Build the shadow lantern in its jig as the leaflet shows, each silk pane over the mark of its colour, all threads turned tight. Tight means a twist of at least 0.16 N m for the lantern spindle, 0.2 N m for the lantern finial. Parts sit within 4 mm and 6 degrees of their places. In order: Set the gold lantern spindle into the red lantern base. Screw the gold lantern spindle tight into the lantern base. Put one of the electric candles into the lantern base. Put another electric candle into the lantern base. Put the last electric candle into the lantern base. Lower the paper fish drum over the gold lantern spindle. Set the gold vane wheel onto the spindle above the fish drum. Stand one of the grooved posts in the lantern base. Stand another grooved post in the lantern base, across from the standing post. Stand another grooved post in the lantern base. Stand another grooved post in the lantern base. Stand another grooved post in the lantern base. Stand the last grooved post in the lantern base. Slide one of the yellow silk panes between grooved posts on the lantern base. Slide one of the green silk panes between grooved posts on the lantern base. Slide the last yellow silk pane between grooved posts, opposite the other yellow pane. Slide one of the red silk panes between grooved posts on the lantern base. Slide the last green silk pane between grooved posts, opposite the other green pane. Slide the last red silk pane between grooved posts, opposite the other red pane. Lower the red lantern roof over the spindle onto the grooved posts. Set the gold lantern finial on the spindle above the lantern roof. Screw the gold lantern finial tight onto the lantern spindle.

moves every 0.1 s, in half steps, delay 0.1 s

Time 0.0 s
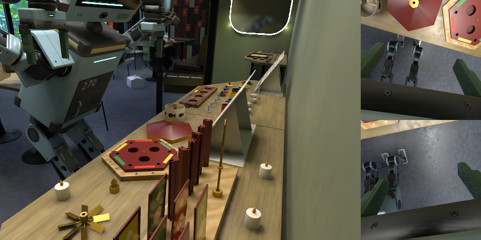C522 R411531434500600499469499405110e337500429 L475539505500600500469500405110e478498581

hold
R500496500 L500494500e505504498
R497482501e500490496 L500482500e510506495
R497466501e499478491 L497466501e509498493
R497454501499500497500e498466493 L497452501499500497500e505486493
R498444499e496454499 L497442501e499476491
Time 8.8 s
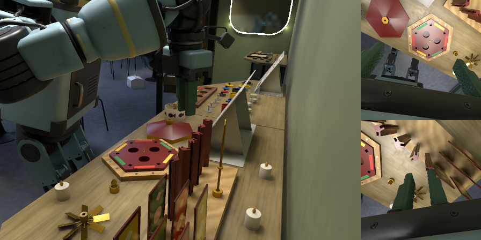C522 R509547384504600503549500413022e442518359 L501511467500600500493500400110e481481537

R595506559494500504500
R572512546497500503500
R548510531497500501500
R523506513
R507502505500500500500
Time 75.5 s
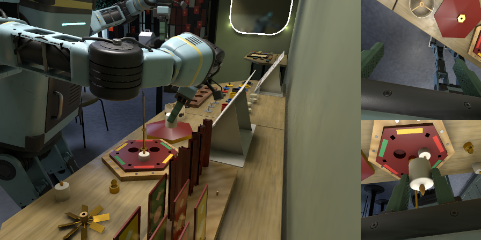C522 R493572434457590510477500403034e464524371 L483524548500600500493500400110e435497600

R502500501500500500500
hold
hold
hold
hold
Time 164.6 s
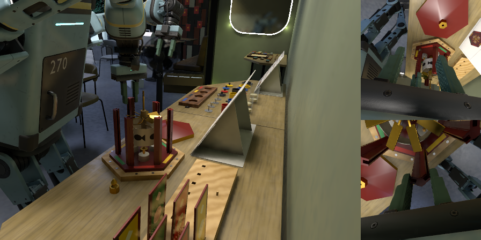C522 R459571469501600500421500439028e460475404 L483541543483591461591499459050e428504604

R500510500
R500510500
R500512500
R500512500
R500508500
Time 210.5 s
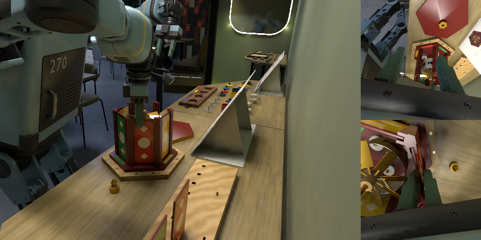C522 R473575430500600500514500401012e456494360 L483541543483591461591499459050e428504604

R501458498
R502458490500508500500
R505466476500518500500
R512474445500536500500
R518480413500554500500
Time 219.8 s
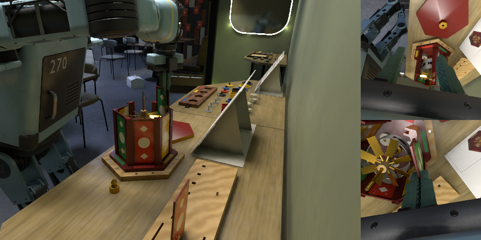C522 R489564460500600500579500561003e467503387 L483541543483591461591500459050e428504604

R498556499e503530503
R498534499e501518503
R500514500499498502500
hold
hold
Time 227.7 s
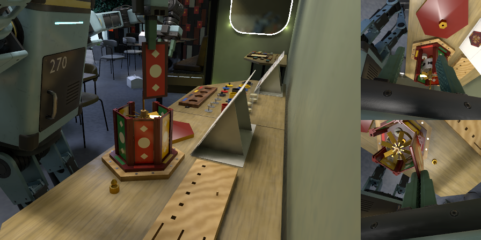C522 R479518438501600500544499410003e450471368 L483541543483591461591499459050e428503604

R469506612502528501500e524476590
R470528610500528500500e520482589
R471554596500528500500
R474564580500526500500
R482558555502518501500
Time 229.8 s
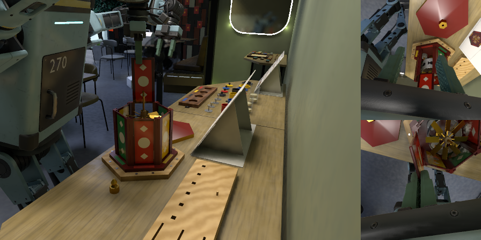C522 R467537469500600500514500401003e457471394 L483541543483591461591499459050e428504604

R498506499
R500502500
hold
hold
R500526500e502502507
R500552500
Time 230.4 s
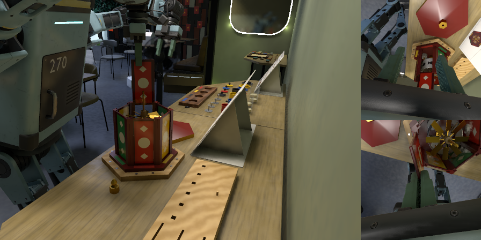C522 R466539469500600500514500401003e458471394 L483541543483591461591499459050e428503604

R500576500
R498588499
R498592499
R498590499e518538515
R498588499e516538519
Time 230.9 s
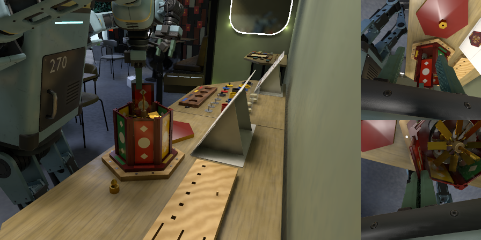C522 R466562469500600500513500401003e463482397 L483541543483591461591500459050e428504604

R498580499e515538516
R500556500e510528512
R500532500
R500514500
hold
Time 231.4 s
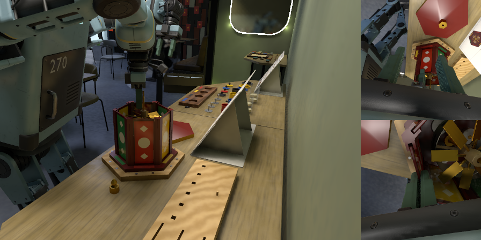C522 R466575469500600500513500401003e465488400 L483541543483591461591499459050e428504604

hold
hold
R500500500
hold
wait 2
R500500500500500500510
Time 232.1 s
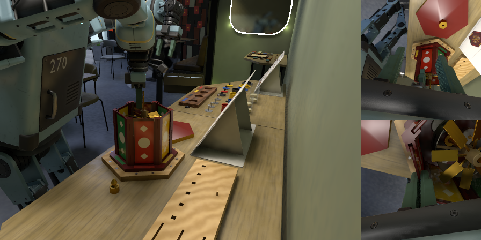C522 R466575469500600500513500401003e465488400 L483541543483591461591499459050e428504604

R500500500500500500509
hold
hold
hold
hold
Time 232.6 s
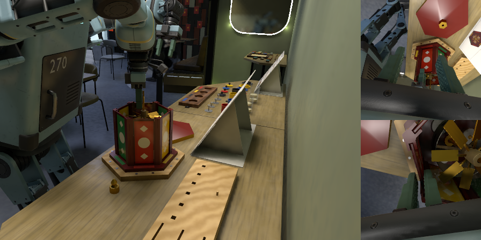C522 R466575469500600500513500401012e465488400 L483541543483591461591499459050e428504604

R501482498 L503520486505506498500
R498466493 L507546469510512495500
R497464480 L513570447516522491500
R494472464500502500500 L517588432522528487497
R492470431500506500500 L518600428523530485500e577494454
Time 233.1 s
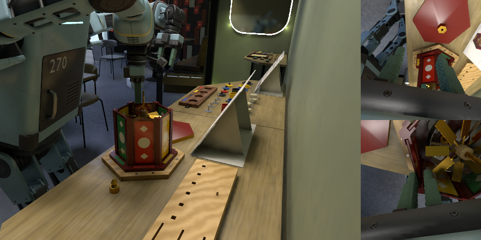C522 R466568465501600500513500401012e463484394 L485555533484595475584500446047e438503599

R488466401500508500503 L518604428522528482500e580498445
R484466383500508500500 L520606430520528482500e577506441
R485468375499506502510 L519608432520526482500
R489470374e435488377 L519606439515524482500
R492472373499502502510e423498375 L516606446512522485500
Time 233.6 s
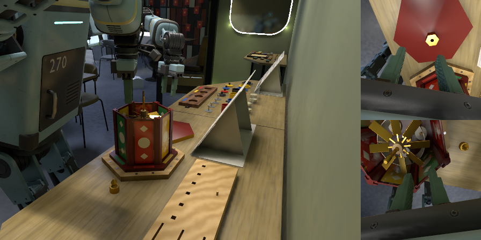C522 R463560438501600500507500400025e455478370 L490581516494600494569500427047e456504586

R494472374499500502500e414508382 L511582464509514488500
R496470373499498502510e405518390 L507556481505506493500
R500470374499496502500e398524400 L502530494501502496500
R504468374497496501505
R509468373497496501500
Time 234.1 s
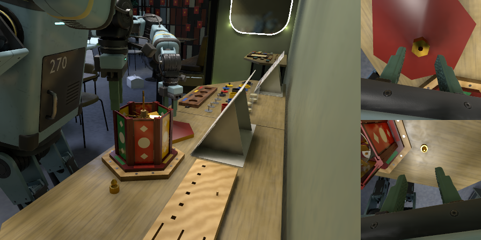C522 R462551401500600501509501400050e425483334 L492597509501600500561499421047e466511575

R513470375499496502500 L500502500
R516468376497496501500
R516468382497494501500
R513476409e456520481
R510484440498498499500e470508489
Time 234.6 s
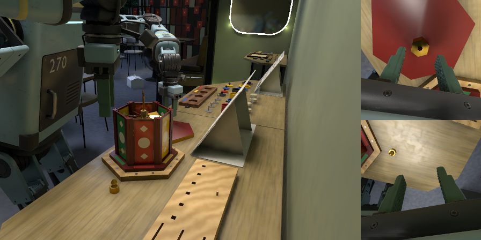C522 R465544372499600501513501401050e408493324 L492597509501600500562499421047e466511575

R507492469
R502496488
hold
hold
L501520503
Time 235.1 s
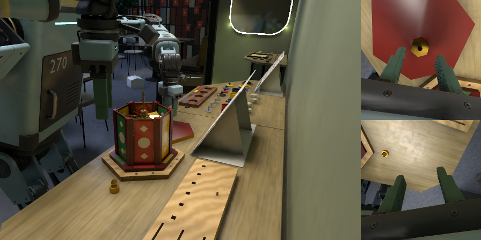C522 R466542366500600500513500401050e404494322 L492597509501600500562499421047e466511575

L503540503500498500500
L503546503
R502500501 L502540501
L500524500
hold
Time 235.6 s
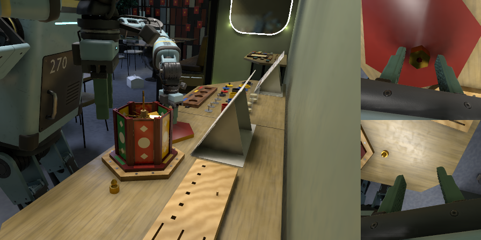C522 R466542366500600500513500401050e404494322 L492606509500600500562500422047e467516574

hold
L500500500500500500460
L500500500500500500460
L500500500500500500460
L500500500500500500469
hold
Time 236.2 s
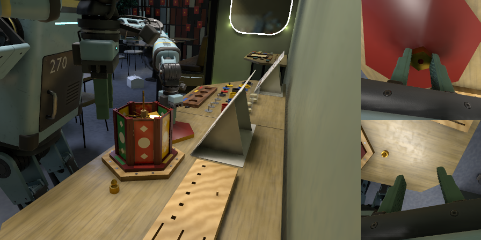C522 R466542366500600500513500401050e404494322 L492606509501600500562500422029e467516574

hold
L500478500
L500454500
L500424500500498500500e491456512
L497402497500494500500e489446513
L498386495500490500500e487444512
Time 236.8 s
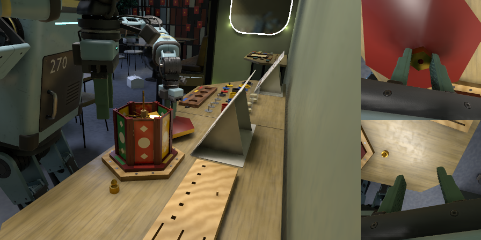C522 R466542366500600500513500401050e404494322 L492598509500600500563500422029e466512575

L496384492500486500500e488446508
L496384482500482500500e494448498
L492386469499480502500e499448487
L485390454499480502500e505446474
L479398441497480501500e510446463
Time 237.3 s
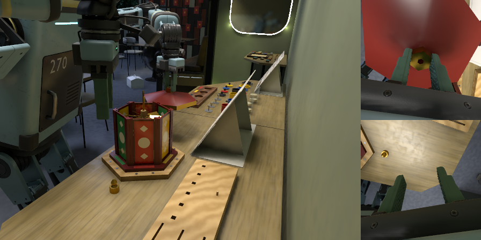C522 R466542366500600500513500401050e404494322 L491564504500600500574499433029e463494575

L472414427497478503500e516452451
L470422414495478502500e519450439
L465442404497480503500
L464458397499482502500
L463476392500482500500
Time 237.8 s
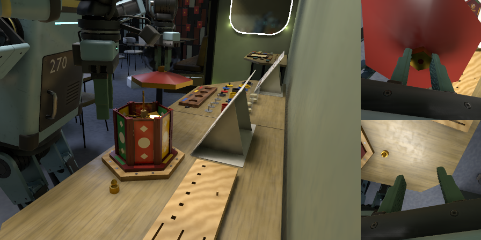C522 R466543366500600500513500401050e404494322 L483543482498600497586500449029e469482557

L462494390501484498500e518470394
L463504392501486498500
L469508401503488499500
L477512425503490499500
L484510451501494498500
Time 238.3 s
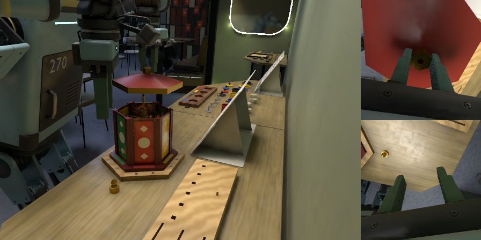C522 R466542366500600500513500401050e404494322 L474543454499600500592500461029e473477529

L493506478
hold
L501500503500500500500
hold
hold
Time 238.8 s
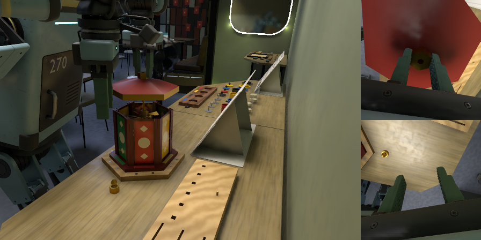C522 R466542366500600500513500401050e404494322 L473544450500600500593500463029e473478526

L500502500
L499508502
L499510502
L502506501
L502506501
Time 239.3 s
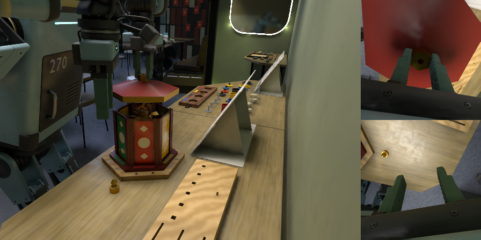C522 R466542366500600500513500401050e404494322 L473546450500600500593500463029e474478526

L500510500
L500510500
L500510500
L498510499
L498512499
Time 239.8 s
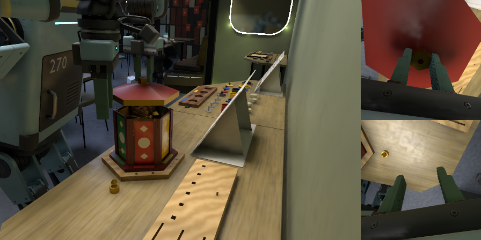C522 R466542366500600500513500401050e404494322 L473549450500600500593500463029e474480526

L500512500
L500510500
L500510500
L500510500
L500510500
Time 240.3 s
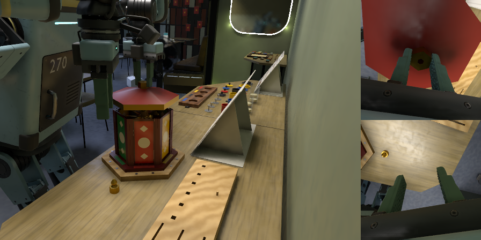C522 R466542366500600500513500401050e404494322 L473552450500600500593500463029e475481526

L500510500
L500510500
L500510500
L500510500
L500510500
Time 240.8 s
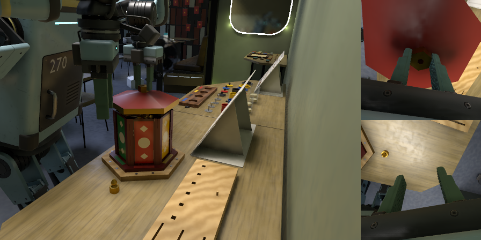C522 R466542366500600500513500401050e404494322 L473555450500600500593500463029e476483526

L500510500
L500510500
L500510500
L500510500
L500512500
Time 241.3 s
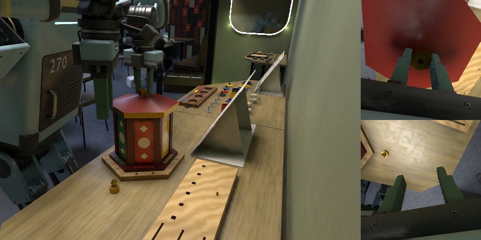C522 R466542366500600500513500401050e404494322 L473558450500600500593500463029e476484525

L500512500
L500510500
L500510500
L500510500
L500510500
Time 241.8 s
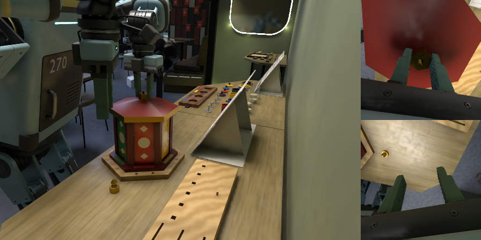C522 R466542366500600500513500401050e404494322 L473562450500600500593500463029e477486525

L500510500
L500510500
L500510500
L500498500
hold
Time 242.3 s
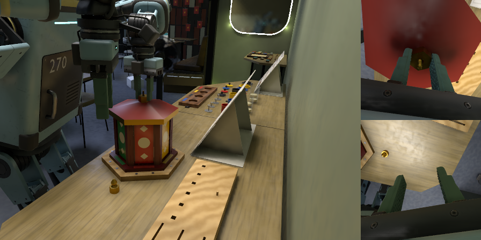C522 R466542366500600500513500401050e404494322 L473563450500600500593500463029e477487524

hold
hold
hold
L500500500500500500515
hold
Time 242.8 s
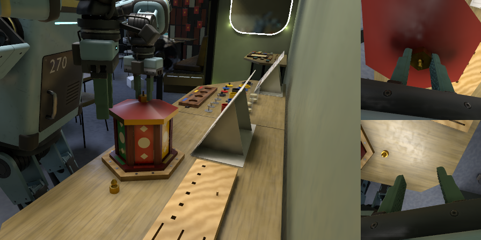C522 R466542366500600500513500401050e404494322 L473563450500600500593500463030e477487525

hold
hold
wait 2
R498518512500490500500 L500484500
R493540525500478500500 L501468503
R490568539500464500500 L503468514
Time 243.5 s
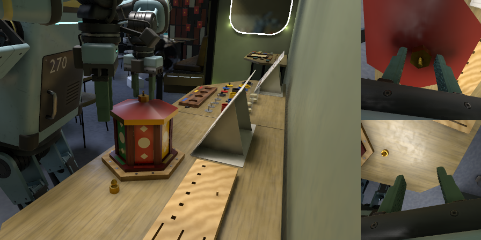C522 R466546368500600500521500402050e405495322 L473559450500600500593500463044e476485525

R487588551500452500497 L507480533
R487598559502444501500e541508511 L512488564
R485598563502440501497e550514514 L519488592
R484598565500434500500e559518518 L523488611
R484598567502430501500e566528523 L522490617502500501503
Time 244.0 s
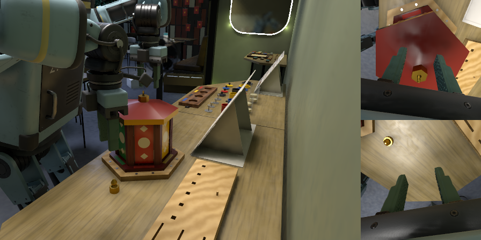C522 R463569382499600499562500422044e413497324 L476555466500600500593499463044e475484539

R485596569502428501500 L520490618
R485594569503426499500 L515488619
R483590568503428499500 L513486620e445508612
R483584562500436500497e567556542 L510484621500500500500e437510607
R489564547500452500497 L509480619e429520604
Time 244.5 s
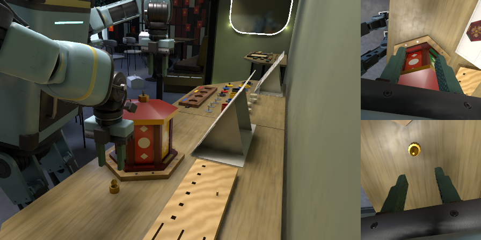C522 R458597402500600499599500483041e437509336 L480552501500600500593500463047e460486576

R493542530503470499500 L510478617502500501503e427524592
R497520514501486498500 L510474617e422522582
R499508504500496500500 L512472617e421526573
L513470614e426526560
L513476603
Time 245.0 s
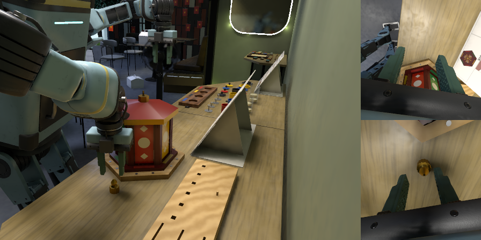C522 R457603406500600500600500498041e441513340 L483545533500600500593500463050e439493597

L510482581
L508486554
L504492525
hold
hold
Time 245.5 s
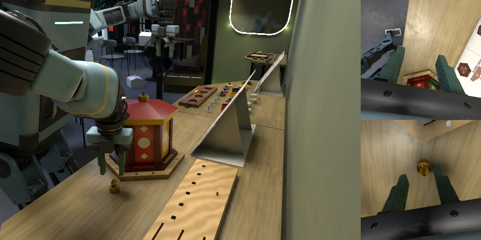C522 R457603406500600500600500497041e441513340 L484542545500600500593500463050e432497602

hold
R504512495
R508526490
R507542492
R503550499
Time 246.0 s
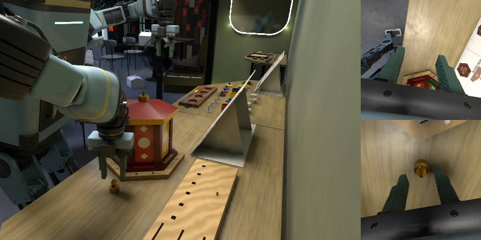C522 R458608405500600500600500497041e441516340 L484542545500600500593500463050e432497601

R499546502e502538505
R500534500e494538500
R500520500e493526497
L500500500
hold
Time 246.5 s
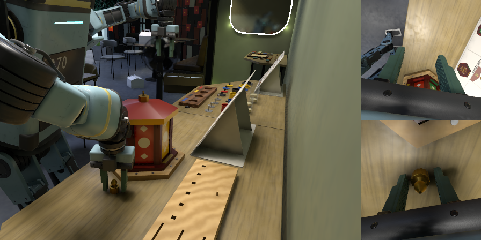C522 R459616405500600500600500497041e441523341 L484542545500600500593500463050e432497601

R500498500500500500460
hold
hold
hold
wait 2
R498478499500492500500
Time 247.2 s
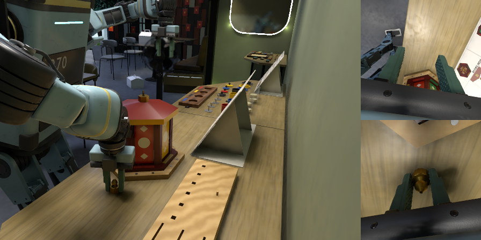C522 R459616405500600500600500497026e441523341 L484542545500600500593500463050e432497601

R498450495502478501500
R499416487504448501500
R496394483504420501500
R497384490504404501500
R503384503503398503500e483426494
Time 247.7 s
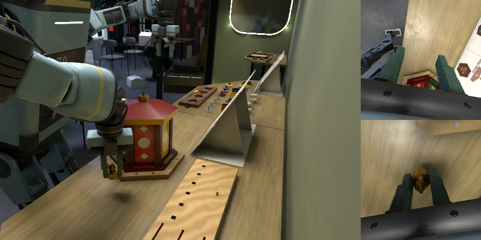C522 R458596402500600502591500541026e434509334 L484542545500600500593500463050e432497601

R511384528501396503500e509426516
R519388552501398503500e533432538
R522398572499398502500e551440558
R528408585500400500500e559444571
R530424597501404498500e563454583
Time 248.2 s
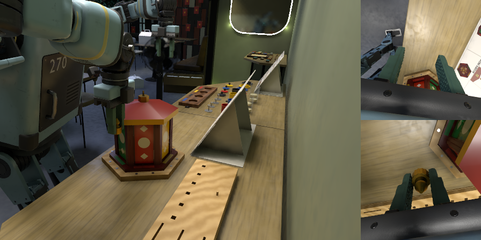C522 R461566415497600500519500598026e443491345 L484542545500600501593500463050e432497601

R530438607501406498500e566468593
R533448613501410496500e560476597
R530458607503416497500e550486594
R524470584503434497500e536494575
R515482557503456499500e522500549 L500500500
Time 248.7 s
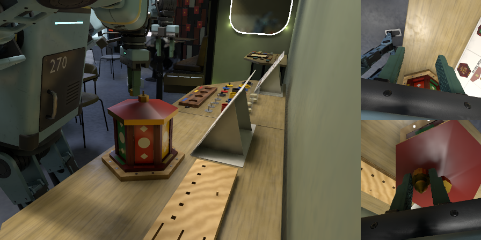C522 R469551443499600499440500580026e457485370 L484542545500600501593500463050e432497601

R508492529501478498500e512500526
Re504500508
hold
hold
hold
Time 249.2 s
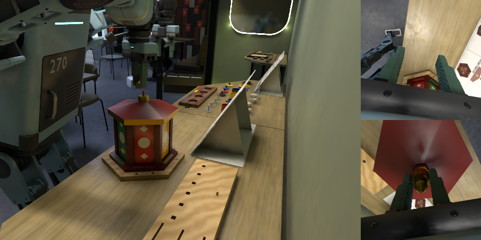C522 R470550448500600500430500571026e459485373 L484542545500600500593500463050e432497601

hold
R502502501
R506504502
R507506505
R506508507
R506508507
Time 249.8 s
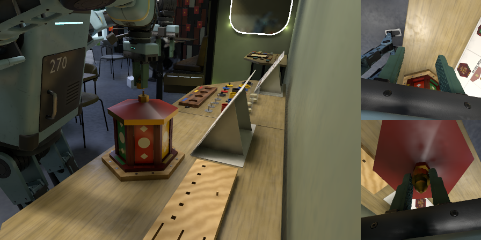C522 R471551449500600500430500571026e460486374 L484542545500600500593500463050e432497601

R505506504
R504506501
R502508501
R500510500
R500510500
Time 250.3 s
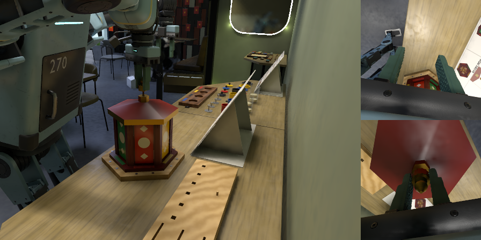C522 R472553450500600500430500571026e460487375 L484542545500600500593500463050e432497601

R498512499
R498512499
R498512499
R498512499
R498510499
